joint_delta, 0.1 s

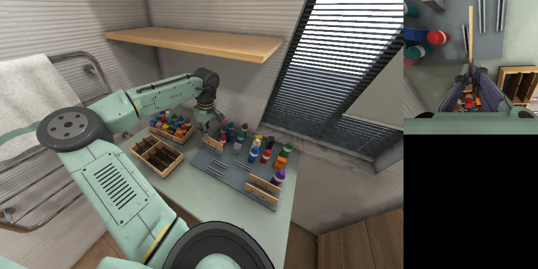R joints -72 109 83 108 -110 -91 -103, 672 127 120, 0 0 -100, -92 40 0, 4. Torso joints 551. Base. Camera 235 22 545, 70 19 -69, 26 -96 0

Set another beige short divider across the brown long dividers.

R481492479492499471608496 B500500500
